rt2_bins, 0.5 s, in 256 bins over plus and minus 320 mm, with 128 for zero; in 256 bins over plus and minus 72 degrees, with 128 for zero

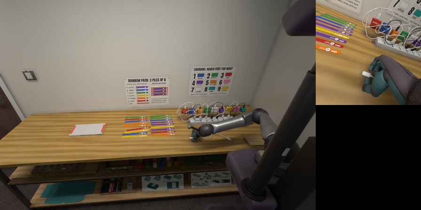R 462 268 1, 4 26 -97, 98 -17 0, 12, tips 17 28 107, 17 66 108, 6 44 74, -10 40 66, -21 39 60. Base. Camera -380 531 823, 85 0 -52, 0 -100 0

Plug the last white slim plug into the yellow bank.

0 128 128 127 150 124 131 222 128 128 128 128 128 128 128 128 128 128 128 128 128 128 128 128 128 128
